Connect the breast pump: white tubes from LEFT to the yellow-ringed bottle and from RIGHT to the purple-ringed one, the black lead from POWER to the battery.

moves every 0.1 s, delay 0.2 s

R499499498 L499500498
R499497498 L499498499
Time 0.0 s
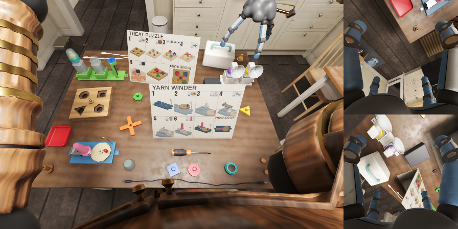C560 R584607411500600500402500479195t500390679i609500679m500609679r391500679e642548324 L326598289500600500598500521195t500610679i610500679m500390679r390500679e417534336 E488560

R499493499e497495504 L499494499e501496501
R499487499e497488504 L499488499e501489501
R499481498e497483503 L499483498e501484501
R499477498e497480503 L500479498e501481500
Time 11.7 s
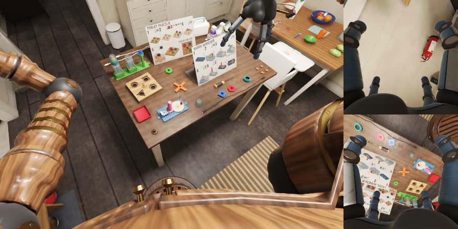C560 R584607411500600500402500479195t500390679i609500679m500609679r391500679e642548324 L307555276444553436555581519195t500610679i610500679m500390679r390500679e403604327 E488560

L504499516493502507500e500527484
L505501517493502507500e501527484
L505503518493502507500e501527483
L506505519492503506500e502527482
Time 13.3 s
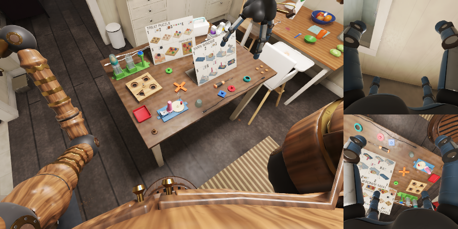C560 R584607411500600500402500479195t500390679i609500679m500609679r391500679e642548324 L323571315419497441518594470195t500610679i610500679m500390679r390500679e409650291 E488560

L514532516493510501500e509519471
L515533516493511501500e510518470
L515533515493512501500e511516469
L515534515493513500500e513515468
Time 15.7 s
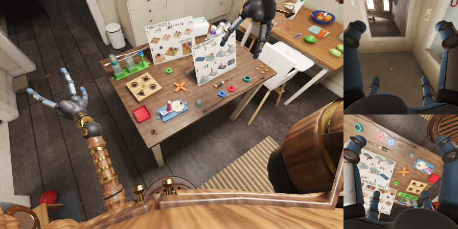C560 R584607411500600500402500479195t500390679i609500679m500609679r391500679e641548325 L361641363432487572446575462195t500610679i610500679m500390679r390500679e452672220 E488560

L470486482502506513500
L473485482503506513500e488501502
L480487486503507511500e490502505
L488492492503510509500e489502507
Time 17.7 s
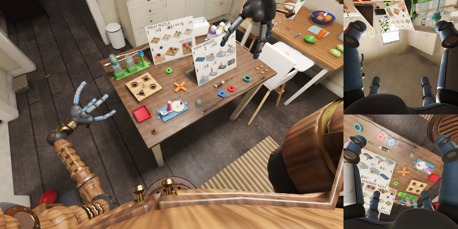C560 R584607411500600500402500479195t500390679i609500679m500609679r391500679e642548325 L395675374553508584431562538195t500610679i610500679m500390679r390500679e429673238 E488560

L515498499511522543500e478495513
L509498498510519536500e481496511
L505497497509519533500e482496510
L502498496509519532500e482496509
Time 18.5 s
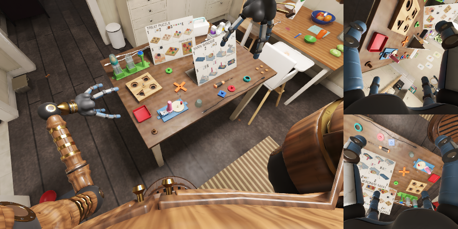C560 R584607411500600500402500479195t500390679i609500679m500609679r391500679e642548325 L405677372558557558451467581195t500610679i610500679m500390679r390500679e415670246 E488560

L491500488505522528500e481494504
L490499488504522528500e479493503
L489498488502522528500e477493503
L490495490500520525500e474491503
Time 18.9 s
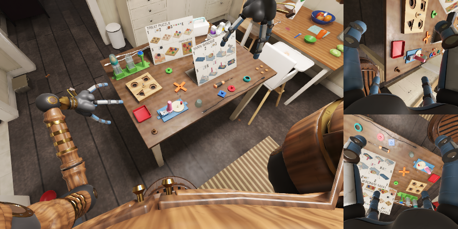C560 R584607411500600500402500479195t500390679i609500679m500609679r391500679e642548325 L403678368544576548499447585195t500610679i610500679m500390679r390500679e408668246 E488560

L494493493499515520500e471489503
L499493498498508514500e468488503
L505494503498500506500e467487504
L510495507498493499500e470486505
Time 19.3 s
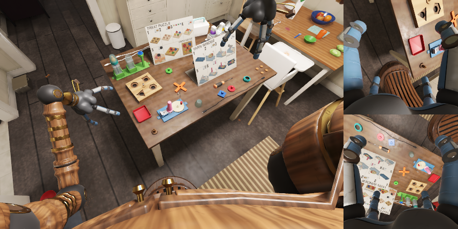C560 R584607411500600500402500479195t500390679i609500679m500609679r391500679e642548325 L398677364525589539543454578195t500610679i610500679m500390679r390500679e399665247 E488560

L513496507498490495500e474486505
L514497506498489493500e477487505
L513498505497488492500e480488505
L513499504497488491500e482488505
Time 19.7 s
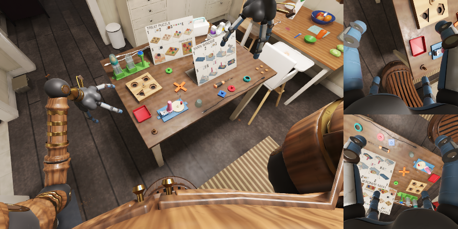C560 R584607411500600500402500479195t500390679i609500679m500609679r391500679e642548325 L402675366520591537539458582195t500610679i610500679m500390679r390500679e386659248 E488560

L513499504497488491500e483489504
L512500502496488491500e484489504
L511501501496488491500e484489504
L511501501496488491500e485489504
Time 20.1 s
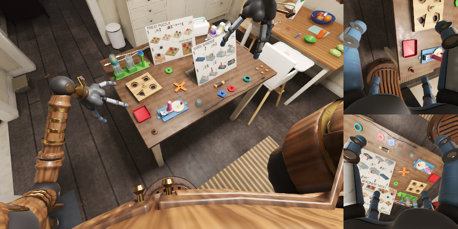C560 R584607411500600500402500479195t500390679i609500679m500609679r391500679e642548324 L409675369524590536517459590195t500610679i610500679m500390679r390500679e378655249 E488560

L510502499495488491500e485488504
L510502498495489492500e486488504
L510503498495489492500e487489504
L509503497494488492500e487488505
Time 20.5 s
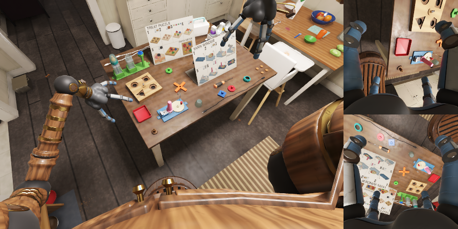C560 R584607411500600500402500479195t500390679i609500679m500609679r391500679e642548324 L414676370528589535494465594195t500610679i610500679m500390679r390500679e372650250 E488560

L508503497493488492500e487488505
L507504496493488493500e487488505
L507505495493488493500e487488504
L506504495494489493500e488488503
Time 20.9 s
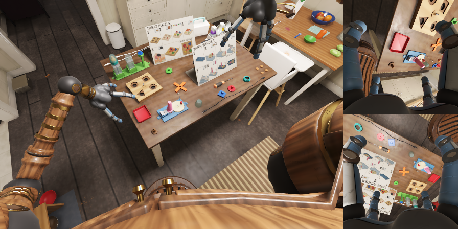C560 R584607411500600500402500479195t500390679i609500679m500609679r391500679e642548324 L419677369533589532473476593195t500610679i610500679m500390679r390500679e366645251 E488560

L505504494493489494500e489488504
L504504494493488494500e489488504
L503505494493489494500e488487504
L503505493492489495500e489487504
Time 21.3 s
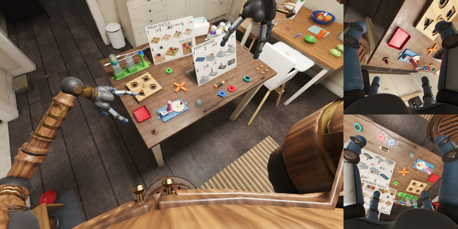C560 R584607411500600500402500479195t500390679i609500679m500609679r391500679e642548324 L422680367536589529455490588195t500610679i610500679m500390679r390500679e361640252 E488560

L502504492492489495500e489487504
L500505491492489496500e488486504
L499505491493490497500e488485504
L497504490493490498500e488484504
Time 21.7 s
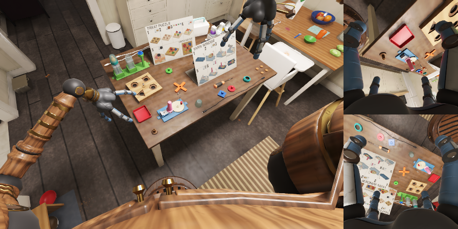C560 R584607411500600500402500479195t500390679i609500679m500609679r391500679e642548324 L424682365538589525439504579195t500610679i610500679m500390679r390500679e356635252 E488560

L496504488492491499500e488484504
L494503488493492500500e488483505
L493503488494493501500e488482504
L492503487494494501500e489482504
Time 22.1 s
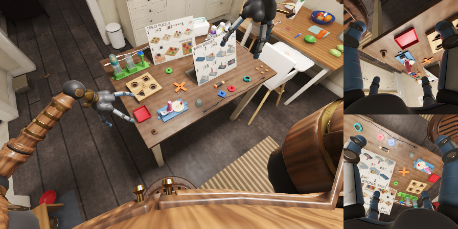C560 R584607411500600500402500479195t500390679i609500679m500609679r391500679e642548324 L423685361537591520427515567195t500610679i610500679m500390679r390500679e350628253 E488560

L491502487495495502500e490483504
L490501488496496503500e490483504
L490501487496497504500e491484505
L489500488496498504500e492484505
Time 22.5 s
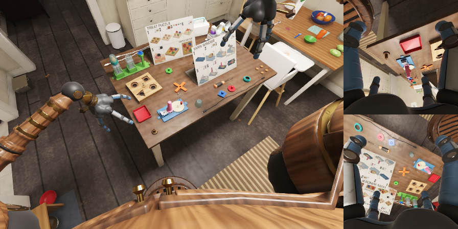C560 R584607411500600500402500479195t500390679i609500679m500609679r391500679e642548324 L419686356533593516421519558195t500610679i610500679m500390679r390500679e345620253 E488560

L489500488496499504500e492484504
L489499488497499504500e493484504
L489499488497500504500e493485504
L488499489497500505500e494486504
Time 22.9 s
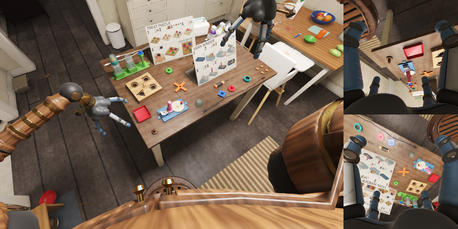C560 R584607411500600500402500479195t500390679i609500679m500609679r391500679e642548324 L415687350527596512417517554195t500610679i610500679m500390679r390500679e341613253 E488560

L489499489498500505500e495487504
L489498489498500504500e494486503
L489498489498500504500e495487503
L489498490498501504500e496488504
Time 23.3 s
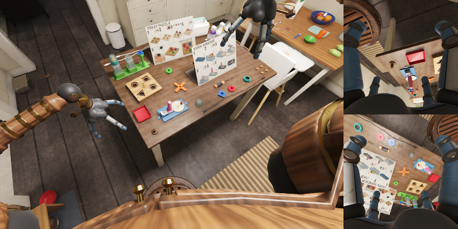C560 R584607411500600500402500479195t500390679i609500679m500609679r391500679e642548324 L410687346520598508416513553195t500610679i610500679m500390679r390500679e338607253 E488560

L490498491498501504500e496488504
L491498491498501504500e497489505
L491498491499501504500e497490503
L491498491499500504500e497490503
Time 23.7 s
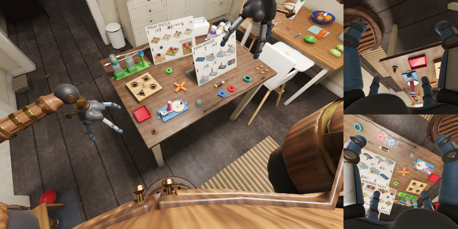C560 R584607411500600500402500479195t500390679i609500679m500609679r391500679e642548324 L405686342514599506416509553195t500610679i610500679m500390679r390500679e335601253 E488560

L492498492499500503500e497490503
L492498493499501503500
L492498493498501503500
L493498493498500503500
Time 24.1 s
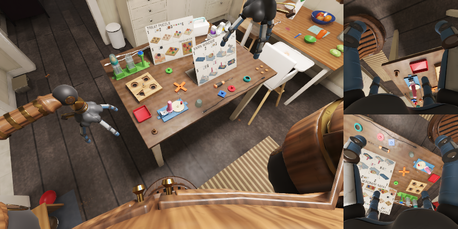C560 R584607411500600500402500479195t500390679i609500679m500609679r391500679e642548324 L401685338509599504415506553195t500610679i610500679m500390679r390500679e333597252 E488560

L494498493499500503500
L494498494e499492503
L495498495499500502500
L495499495499500502500
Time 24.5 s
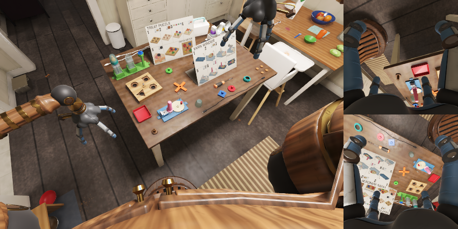C560 R584606411500600500402500479195t500390679i609500679m500609679r391500679e642548324 L398685335504600502416503554195t500610679i610500679m500390679r390500679e333594252 E488560

L496499495
L496498496500500501500
L497499496500500502500
L498499497
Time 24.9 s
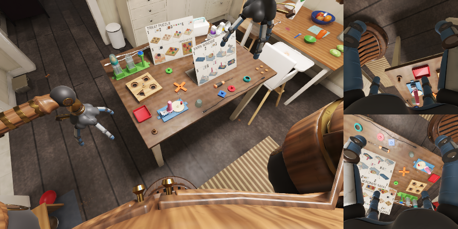C560 R584607411500600500402500479195t500390679i609500679m500609679r391500679e642548324 L395684334502600501416501554195t500610679i610500679m500390679r390500679e332591252 E488560

L498499497
hold
hold
hold
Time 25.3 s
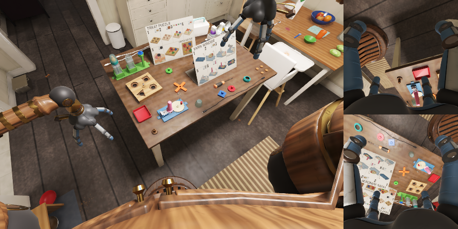C560 R584607411500600500402500479195t500390679i609500679m500609679r391500679e642548324 L394684333500600501416500554195t500610679i610500679m500390679r390500679e331590252 E488560

hold
hold
L499499497
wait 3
R496502494500498500500t500505500i495500500m500495500r505500500 L501496498t500494500i494500500m500506500r506500500
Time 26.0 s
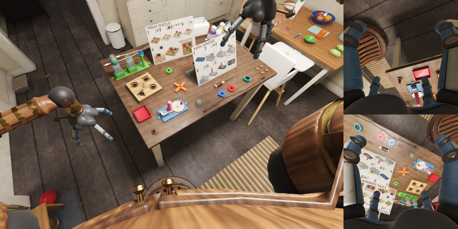C560 R584607411500600500402500479195t500390679i609500679m500609679r391500679e642548324 L394684332500600500416500554195t500610679i610500679m500390679r390500679e331590251 E488560

R492505489500496500500t500511500i489500500m500489500r511500500 L502491498t500489500i489500500m500511500r511500500
R487509481500493500500t500511500i489500500m500489500r511500500 L504485497t500489500i489500500m500511500r511500500
R482512474500491500500t500509500i489500500m500489500r511500500 L507481496t500491500i489500500m500511500r511500500
R477516468500488500500t500506500i489500500m500489500r511500500e504509496 L508476495499500500500t500494500i489500500m500511500r511500500
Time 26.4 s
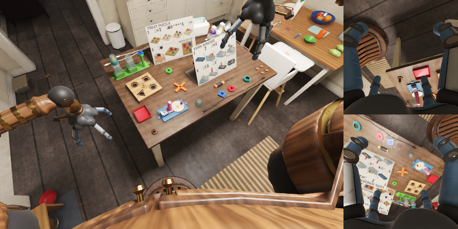C560 R582608409500600500403500476187t500396679i603500679m500603679r397500679e643549324 L394682332500600500416500554186t500603679i603500679m500397679r397500679e331589251 E488560

R473519464500486500500t500505500i489500500m500489500r511500500e504509496 L509472494t500495500i489500500m500511500r511500500
R472519462500486500500t500506500i489500500m500489500r511500500e503513498 L509471495t500494500i489500500m500511500r511500500
R472519463500486501500t500507500i489500500m500489500r511500500e501514500 L510471495500501500500t500493500i489500500m500511500r511500500
R472520463499485501500t500508500i489500500m500489500r511500500e499513502 L510471495t500492500i489500500m500511500r511500500
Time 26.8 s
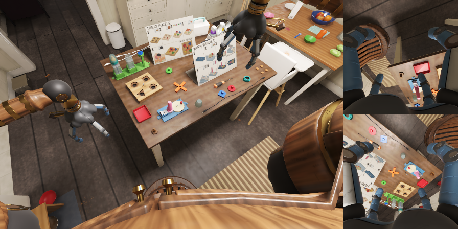C560 R573615396501600500409501459162t500407679i589500679m500589679r411500679e645552321 L398672330500600500416500554162t500593679i589500679m500411679r411500679e330584252 E488560

R472520462499485500500t500508500i489500500m500489500r511500500e499514503 L510472495t500492500i489500500m500511500r511500500
R472519463499486500500t500509500i489500500m500489500r511500500e497513505 L509471495499500500500t500491500i488500500m500512500r512500500e500492507
R472520463499486501500t500509500i488500500m500488500r512500500e495512507 L509471495t500491500i488500500m500512500r512500500e500483510
R472520463499486501500t500509500i488500500m500488500r512500500e494513508 L510472494t500491500i488500500m500512500r512500500e500478511
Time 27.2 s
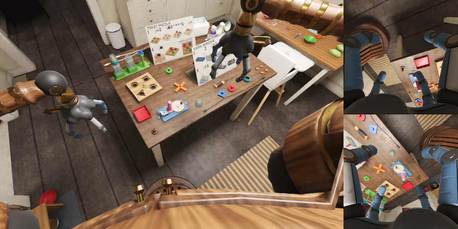C560 R560625380501600501420501440139t500417679i575500679m500575679r425500679e646558321 L402659329500600500416500554138t500583679i575500679m500425679r425500679e329578254 E488560

R473519463500486500500t500509500i488500500m500488500r512500500e492512510 L509471495t500491500i488500500m500512500r512500500e500482508
R475517466500487501500t500510500i488500500m500488500r512500500e492512510 L508474495t500489500i488500500m500512500r512500500
R479514472500489501500t500512500i487500500m500487500r513500500 L507478496t500488500i488500500m500512500r512500500
R485510480499492500500t500512500i487500500m500487500r513500500 L506485496t500488500i487500500m500513500r513500500
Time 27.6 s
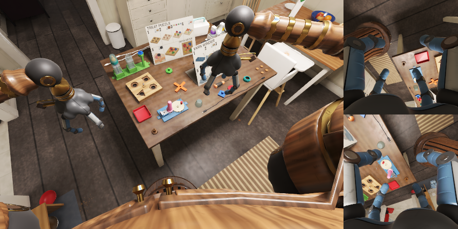C560 R548633364501600501435501424113t500429679i561500679m500561679r439500679e644563324 L406646327500600500416500554112t500571679i561500679m500439679r439500679e329570257 E488560

R491506487499495500500t500513500i487500500m500487500r513500500 L504491498t500487500i487500500m500513500r513500500
R496503493t500513499i487500499m500487499r513500499 L501496499t500487500i487500500m500513500r513500500
Rt500513499i487500499m500487499r513500499 L500498499t500487500i487500500m500513500r513500500
Rt500513500i487500500m500487500r513500500 Lt500487500i487500500m500513500r513500500
